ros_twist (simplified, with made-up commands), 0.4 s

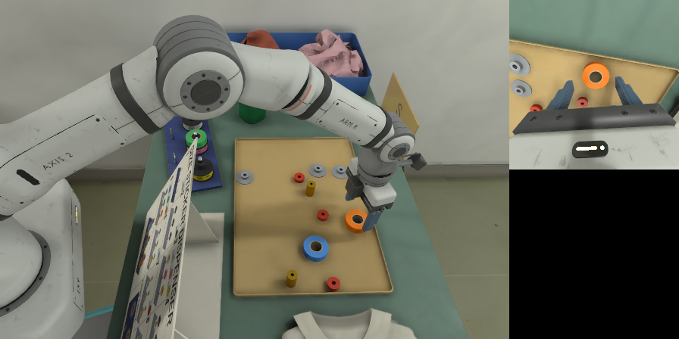R 745 -28 53, 0 1 -100, -5 -100 -1, 73. Base. Camera 365 -398 720, 22 62 -75, 95 -32 1

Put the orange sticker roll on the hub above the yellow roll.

twist: {linear: {x: 0.006, y: -0.008, z: -0.018}, angular: {x: 0.00, y: 0.01, z: 0.00}}
gripper: {position: 0.073}
cmd_vel: {linear: {x: 0.000, y: 0.000}, angular: {z: 0.000}}
